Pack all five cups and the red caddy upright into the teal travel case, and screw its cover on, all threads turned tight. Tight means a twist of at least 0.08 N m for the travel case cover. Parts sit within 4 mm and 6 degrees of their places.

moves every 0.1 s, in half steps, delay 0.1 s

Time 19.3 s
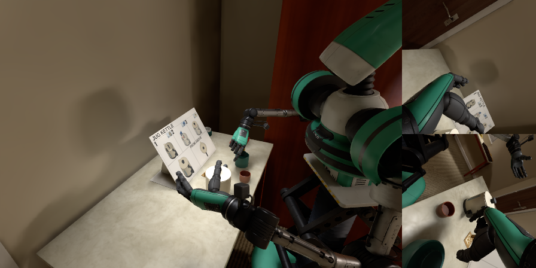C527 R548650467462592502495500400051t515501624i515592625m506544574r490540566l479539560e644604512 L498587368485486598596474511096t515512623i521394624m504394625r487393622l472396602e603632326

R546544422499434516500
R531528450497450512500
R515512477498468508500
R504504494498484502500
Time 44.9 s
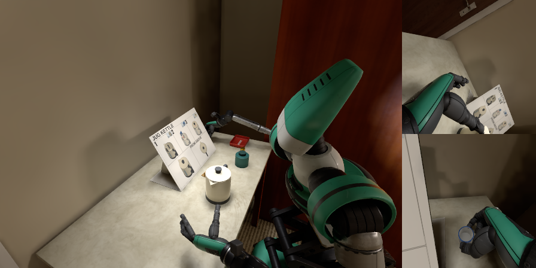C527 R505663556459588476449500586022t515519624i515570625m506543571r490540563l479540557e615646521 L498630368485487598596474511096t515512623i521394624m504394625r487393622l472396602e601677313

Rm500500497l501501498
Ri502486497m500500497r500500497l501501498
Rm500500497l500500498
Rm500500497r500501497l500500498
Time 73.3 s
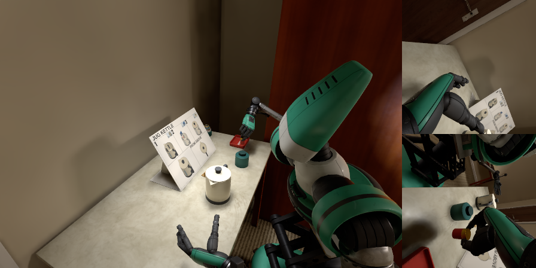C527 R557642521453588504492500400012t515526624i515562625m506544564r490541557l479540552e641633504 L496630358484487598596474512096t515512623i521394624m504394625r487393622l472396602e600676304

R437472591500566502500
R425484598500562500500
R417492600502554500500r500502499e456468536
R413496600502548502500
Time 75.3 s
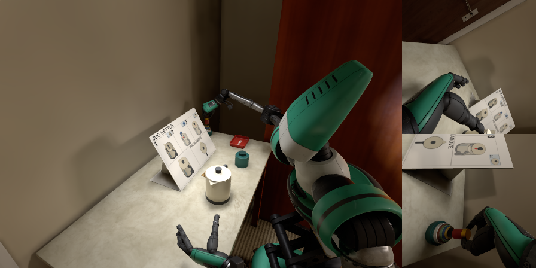C527 R506641582477588541413500450012t515526624i515562625m506545563r490543556l478541551e596611522 L496630358484487598596474512096t515512623i521394624m504394625r487393622l472396602e600676304

R500506500
R500510500
R500512500
R500512500
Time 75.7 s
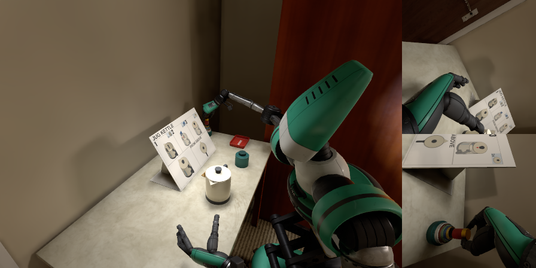C527 R506643583477588541413500450012t515526624i515562625m506545563r490543556l478541551e596612522 L496630358484487598596474512096t515512623i521394624m504394625r487393622l472396602e600676304

R500512500
R500510500
R500510500
R500510500
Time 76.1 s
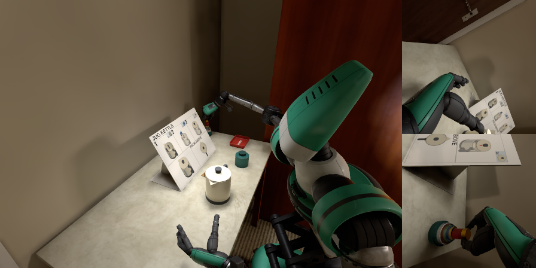C527 R506646583477588541413500450012t515526624i515562625m506545563r490543556l478541551e597612522 L496630358484487598596474512096t515512623i521394624m504394625r487393622l472396602e600676304

R500510500
R500512500
R500512500
R500512500
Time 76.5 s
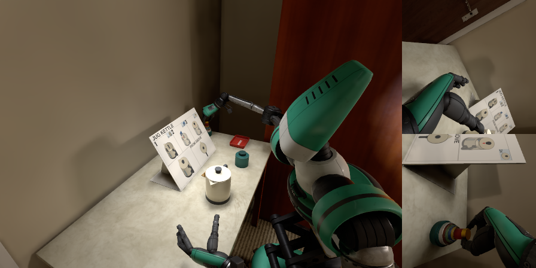C527 R506648583477588541413500450012t515526624i515562625m506545563r490543556l478541551e597612522 L496630358484487598596474512096t515512623i521394624m504394625r487393622l472396602e600676304

R500510500
R502510500
R502510500
R500512500
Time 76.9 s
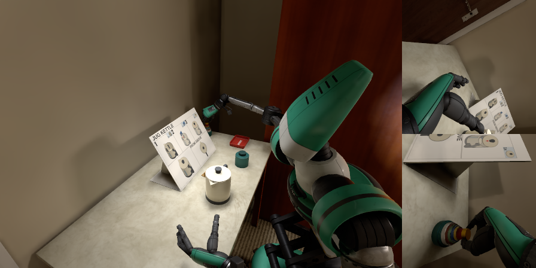C527 R506650583477588541413500450012t515526624i515562625m506545563r490543556l478541551e597613522 L496630358484487598596474512096t515512623i521394624m504394625r487393622l472396602e600676304

R500512500
R500510502
R500508500
R500504500
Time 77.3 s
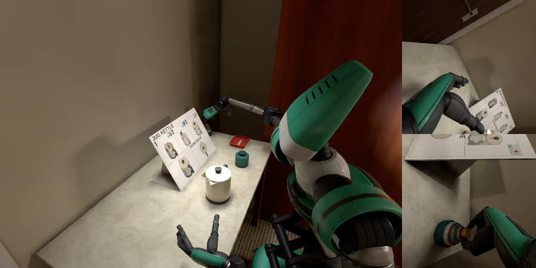C527 R506653583477588541413500450012t515526624i515562625m506545563r490543556l478541551e597613522 L496630358484487598596474512096t515512623i521394624m504394625r487393622l472396602e600676304

hold
hold
hold
Rt502515496i502490497
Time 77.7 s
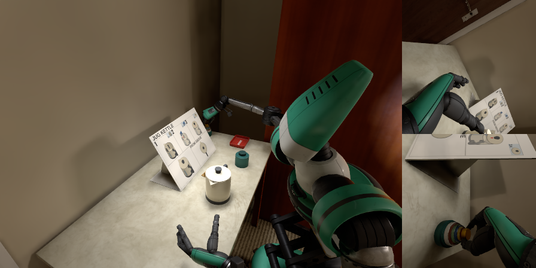C527 R506653583477588541413500450012t515526624i515562625m506545563r490543556l478541551e597613522 L496630358484487598596474512096t515512623i521394624m504394625r487393622l472396602e600676304

Rt501504500i501502501m500495508
Rt500485503i503522503m499504537r500498502l500500501
Rt499468501i506535501m498538559r500499503
Rt499463497i504528499m501565550r500497507l500499504
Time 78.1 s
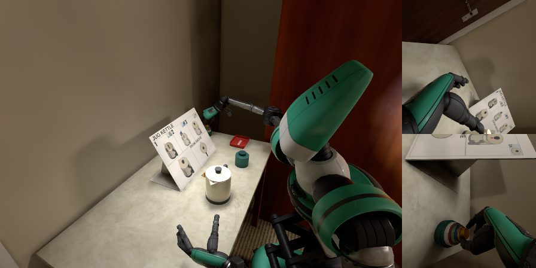C527 R506653583477588541413500450038t515513627i518583629m505548601r490542557l478541552e597613522 L496630358484487598596474512096t515512623i521394624m504394625r487393622l472396602e600676304

Rt500475496i504517497m503557524r500499508l501498507
Ri503512497m501530503r500499506l500499504
Rm500509499
Rm499503500r500500502l500500502
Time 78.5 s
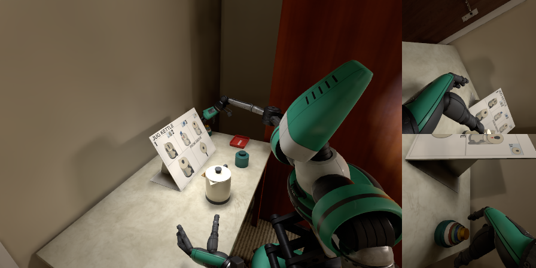C527 R506653583477588541413500450096t515488623i523603625m507605625r490540565l478540557e597613522 L496630358484487598596474512096t515512623i521394624m504394625r487393622l472396602e600676304

R500490500t500509501i501498500m499495500r500500501l501499503
R500464500t500512501i501490500m500488500
R509448484498496500500t500513501i500490500m500488500
R531456450492488496500t500513500i500493499m500488500
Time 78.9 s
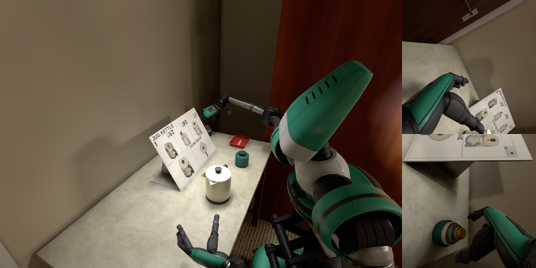C527 R506647582476588540414500449080t515499624i524593626m506595625r490540566l479539560e598613522 L496630358484487598596474512096t515512623i521394624m504394625r487393622l472396602e600676304

R550476419488482493500t500513500i500493499m500488500
R559486403486480491500t500506500i500489500m500489500
R559490397486480491500t500505500i500496500m500495500
R558492395487482489500i500495500m500497500e561526487
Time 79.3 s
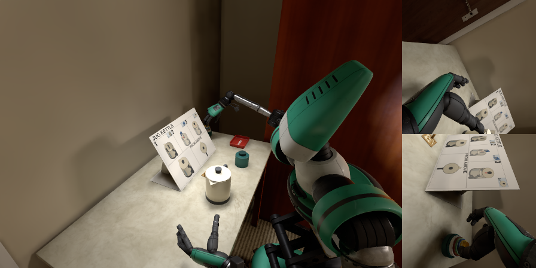C527 R519643560477593529422500437058t515510624i524585626m506583625r490540566l479539560e611620520 L496630358484487598596474512096t515512623i521394624m504394625r487393622l472396602e600676304

R558494393487482489500t500503500i500499500e557522485
R558496393487480487500t500499500i500499500e553520483
R556498393487480487500t500501500i500499500m500499500e545522482
R554502395487480487500t500507500i500496500m500496500r500500499l500500499e541520482
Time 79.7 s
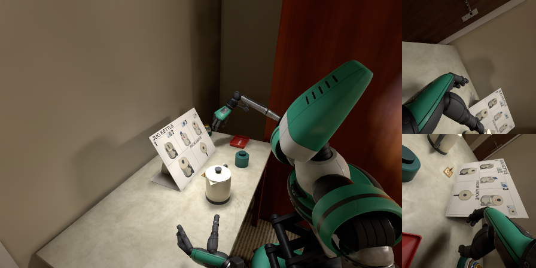C527 R529642541481596521430501429056t515512624i524583625m506582625r490540566l479539560e622625516 L496630358484487598596474512096t515512623i521394624m504394625r487393622l472396602e600676304

R554504393487478487500t500501500i500499500m500499500r500501500l500500499e541518480
R556508393487478487500i500499500m500501500r500500501l501500500e537518480
R554506393487480487500r500500501l500500501e535514480
R554510393489480485500e533514480
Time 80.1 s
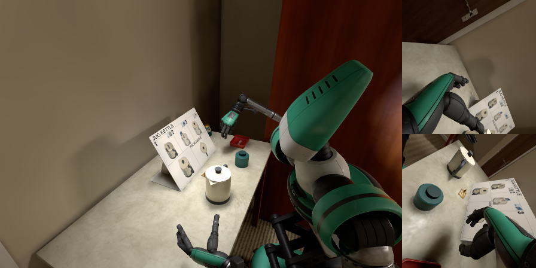C527 R542644516487599510442501419053t515513624i524581625m506581625r490540567l479539560e631629512 L496630358484487598596474512096t515512623i521394624m504394625r487393622l472396602e600676304

R552510391489480485500e531510480
R554512391489478485500e529510479
R549512402489480485500
R536510430491482485500
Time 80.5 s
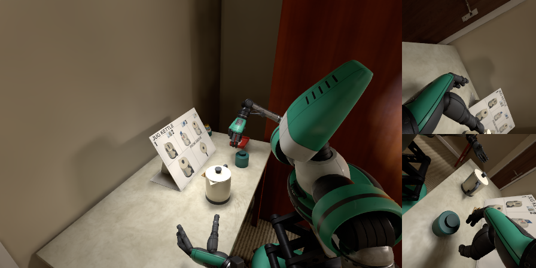C527 R551646498495600504453501412053t515513624i524581625m506582625r490540567l478539560e637631508 L496630358484487598596474512096t515512623i521394624m504394625r487393622l472396602e600676304

R520506459493486490500
R507504482
R502502494
hold
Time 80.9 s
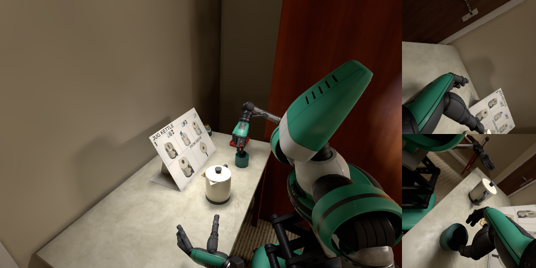C527 R554647492499600501458500409053t515513624i524581625m506582625r490540567l478539560e637631508 L496630358484487598596474512096t515512623i521394624m504394625r487393622l472396602e600676304

hold
hold
hold
hold
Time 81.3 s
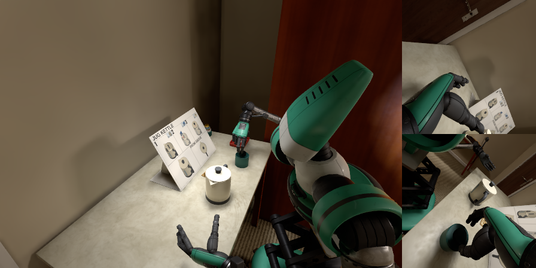C527 R554647492499600500458500409053t515513624i524581625m506582625r490540567l478539560e637631508 L496630358484487598596474512096t515512623i521394624m504394625r487393622l472396602e600676304

R502512498500500498500t500505500i500496500m500496500
R502526496i500495500m500495500
R502534496t500505500i500495500m500495500
R500530498t500504500i500495500m500495500
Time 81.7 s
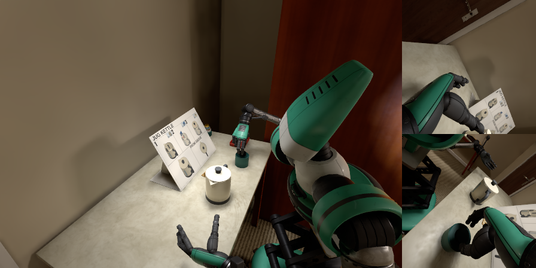C527 R555651491500600500458500409045t515517624i524576626m506577625r490540567l478539560e638632507 L496630358484487598596474512096t515512623i521394624m504394625r487393622l472396602e600676304

R500522500t500504500i500495500m500495500
R500512500t500504500i500495500m500495500
Rt500498500i500495500m500495500
Ri500494500m500495500
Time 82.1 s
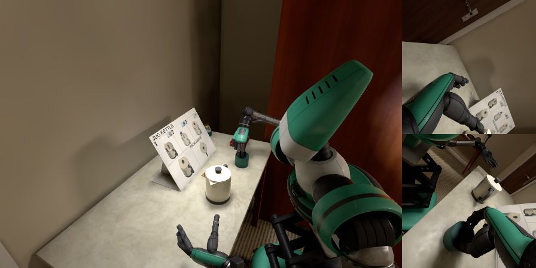C527 R555654491500600500458500409037t515518625i524571626m506570625r490540567l478539560e639632506 L496630358484487598596474512096t515512623i521394624m504394625r487393622l472396602e600676304

Ri500499500m500495500
Rm500495500
Rt500502500i500499500m500499500
Rt501510499i500494499m500497499r500500498l501500499
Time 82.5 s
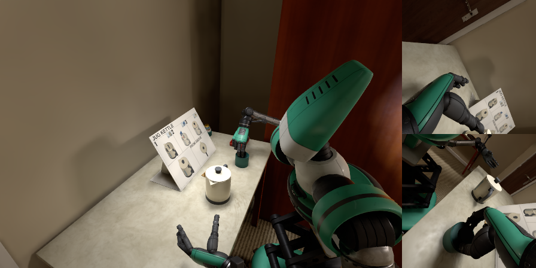C527 R554654491500600500458500409037t515516625i524570626m506567626r490540567l478539560e639632506 L496630358484487598596474512096t515512623i521394624m504394625r487393622l472396602e600676304

Rt501517497i499490498m500494497r500500497l501500497
Rt501522495i499489497m500490496
Rt501518497i499491498m500492497r500500497l501500497
Rt501514497i499493498m500494497r500500497l501500497
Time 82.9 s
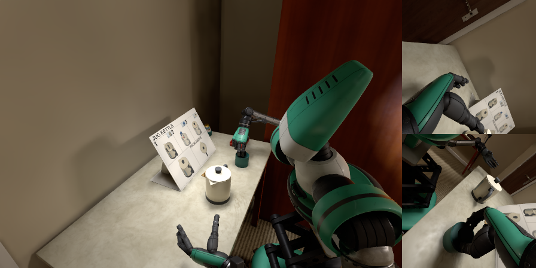C527 R555654491500600500458500409033t515519624i524567625m506567625r490540563l479539557e639632506 L496630358484487598596474512096t515512623i521394624m504394625r487393622l472396602e600676304

Rt501510498i499495498m500495498r500500498l500500498
Rt500504500i500498500m500498500r500500501l500500501
R500502500t500499500i500501500m500501500
R500500500i500501500m500501500
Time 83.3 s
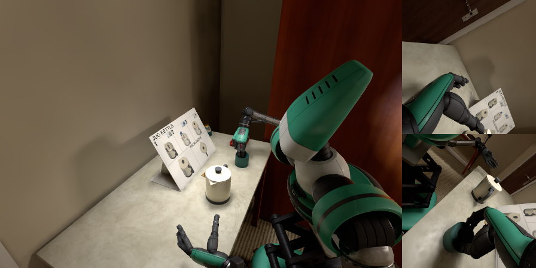C527 R554654491500600500458500409035t515517624i524568625m506568625r490540563l479539557e639632506 L496630358484487598596474512096t515512623i521394624m504394625r487393622l472396602e600676304

R500494500t500499500i500502500m500502500r500500501
R500470500t500498500i500503500m500503500e494492508
R498444504498502500500t500495500i500507500m500507500l500500501e485484515
R489434519498510500500t500495500i500509500m500509500r500500501l500500502
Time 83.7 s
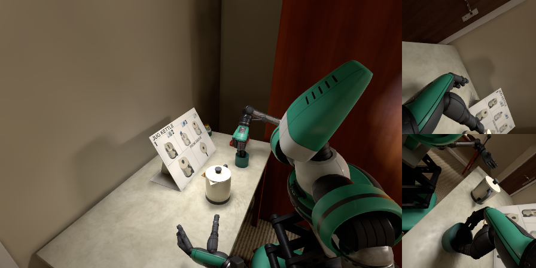C527 R554649492500600500458500409041t515515624i524572625m506571625r490540564l479539557e638631507 L496630358484487598596474512096t515512623i521394624m504394625r487393622l472396602e600676304

R478440543500520500500t500498500r500500502
R462468576500532500500t500502500m500504500
R451496604500540498500l500500501
R444510615500544498500e471478521
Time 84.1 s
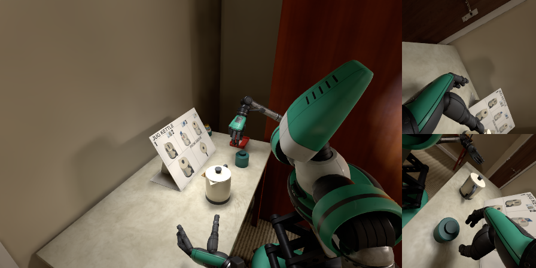C527 R547641506501600499440500420049t515514624i524578625m507579625r490540566l479539559e632628511 L496630358484487598596474512096t515512623i521394624m504394625r487393622l472396602e600676304

R442508617502546500500i499500500e469476520
R442506617502548500500e465478520
R442506617502550502500e461478520
R442506617502550500500e455480520
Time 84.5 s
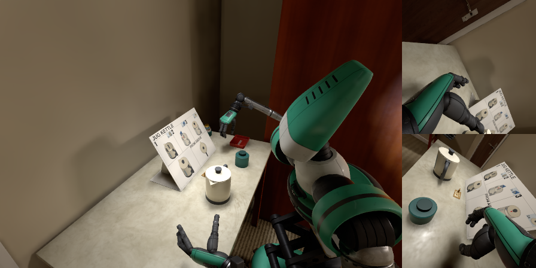C527 R534643533501600498415500448049t515515624i523578625m506579625r490540566l479539559e624623516 L496630358484487598596474512096t515512623i521394624m504394625r487393622l472396602e600676304

R442506615502550500500e445488519
R440506615504552500500
R440504617504552502500
R440504615504552500500
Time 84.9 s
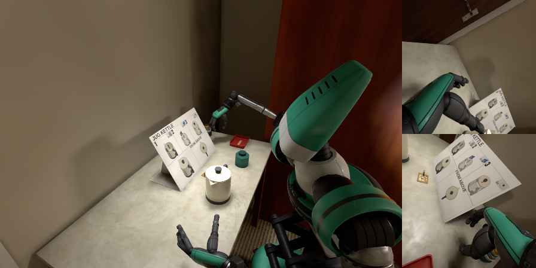C527 R521644556501600498402500481049t515515624i523578625m506579625r490540566l479539559e612619520 L496630358484487598596474512096t515512623i521394624m504394625r487393622l472396602e600676304

R440504615504554500500
R438506615504556500500
R440508609504556500500
R456506580504546500500
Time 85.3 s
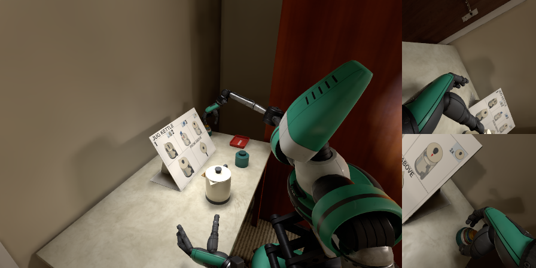C527 R510645577501600498401501515049t515515624i523578625m506579625r490540566l479539559e595611521 L496630358484487598596474512096t515512623i521394624m504394625r487393622l472396602e600676304

R476504545504532500500
R493500520504518502500
R500500506
hold
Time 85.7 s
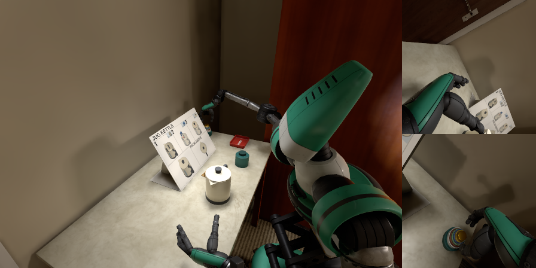C527 R507645583500600499405500530049t515515624i523578625m506579625r490540566l479539559e591609521 L496630358484487598596474512096t515512623i521394624m504394625r487393622l472396602e600676304

hold
hold
hold
hold
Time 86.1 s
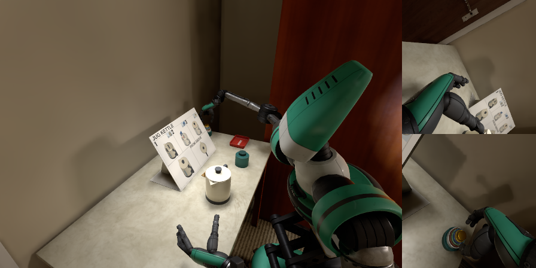C527 R507645583500600500405500530049t515515624i523578625m506579625r490540566l479539559e591609521 L496630358484487598596474512096t515512623i521394624m504394625r487393622l472396602e600676304

R498512504t500505500i500495500m500495500
R496524506
R496530506t500505500i500495500m500495500
R498528502t500504500i500495500m500495500
